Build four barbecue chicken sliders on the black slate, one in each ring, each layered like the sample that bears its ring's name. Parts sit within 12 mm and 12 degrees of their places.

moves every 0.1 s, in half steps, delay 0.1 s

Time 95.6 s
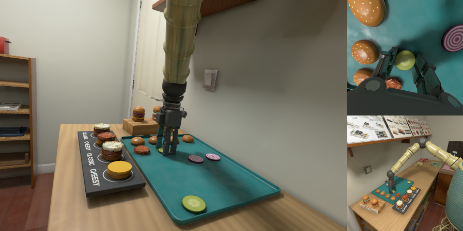C513 R503568414500600500548500412048e492436319

R496458500
R479438501e486462484
R456426502e477452484
R432430506e468446493
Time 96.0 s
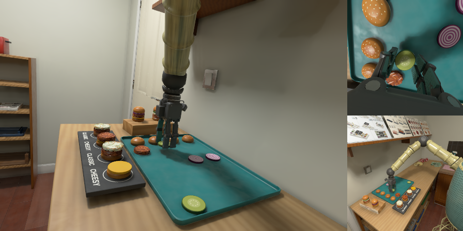C513 R500558414500600500548500412048e489427316

R413444508e462450503
R403458509e461454511
R398470511e459458519
R396478510e459462524
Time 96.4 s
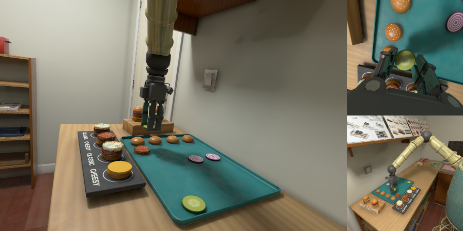C513 R481546416500600500548500412048e480416318

R396482510e458466526
R394488509e456472529
R394494509e456474534
R403500509e458480535
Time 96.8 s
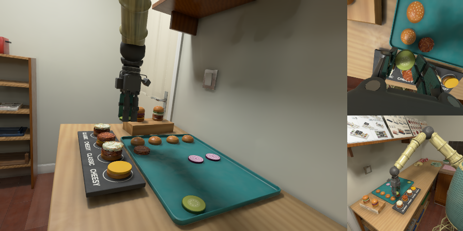C513 R458543418500600500548500412048e470409325

R417504509e463486533
R436508506e473494527
R462508503e484498519
R482508500e495502509
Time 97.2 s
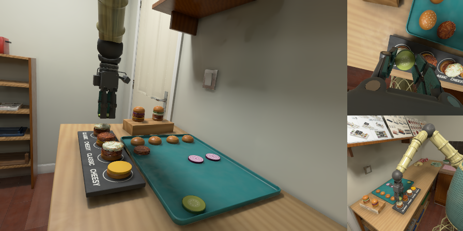C513 R442544419500600500548500412048e463407331

R496506500500500500500e501504503
R500502500e502502501
hold
hold
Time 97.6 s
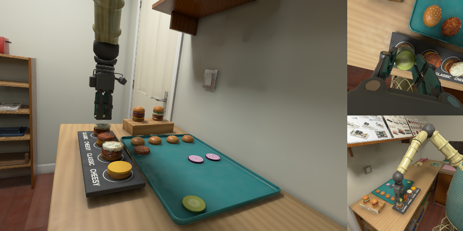C513 R441545419500600500548500412048e463407332

hold
R500514500
R499526502
R499532502
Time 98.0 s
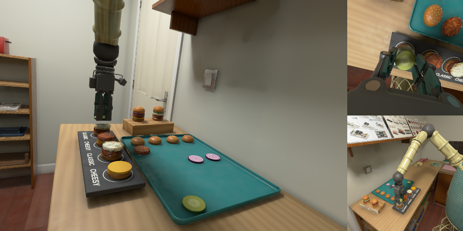C513 R441547419500600500548500412048e463408332

R502532501
R501522498
R500510500500500500523
hold
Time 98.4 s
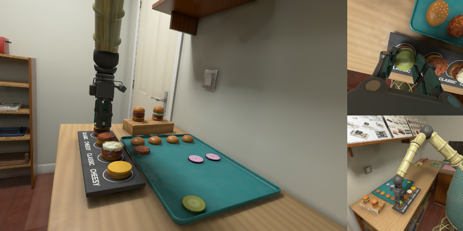C513 R441553419500600500548500412053e463410336

hold
hold
hold
R498496499
R500490500
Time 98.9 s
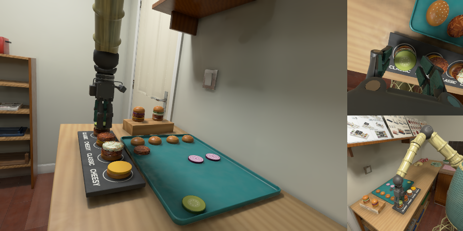C513 R441553420500600500548500412071e463410336

R508480497e511496483
R522472496
R552474490
R579482486
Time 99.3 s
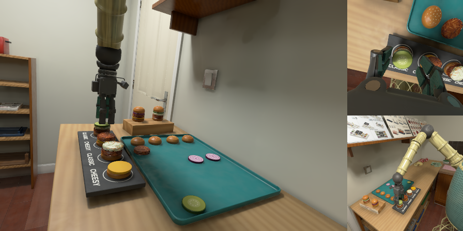C513 R445548419500600500548500412071e464409333

R596490484e549518451
R603498483e551524452
R603502483e547524456
R600504484e544526462
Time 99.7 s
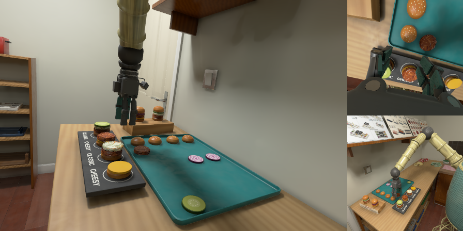C513 R468547415500600500548500412071e477414320

R600506484
R603510483
R603512483
R601512482e539536468
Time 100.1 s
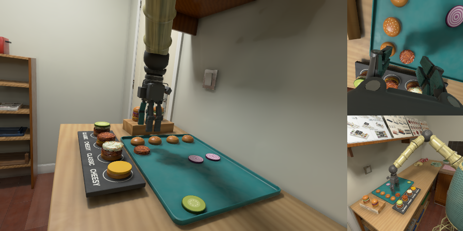C513 R491549411500600500548500412071e485420313

R600514484
R600516484
R600520484
R598520484e532542481
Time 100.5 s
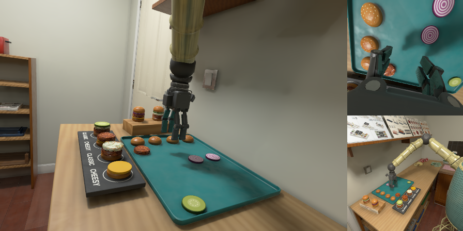C513 R513552407500600500548500412071e493429308

R589522484
R576524487
R554522491
R531518496501500498500
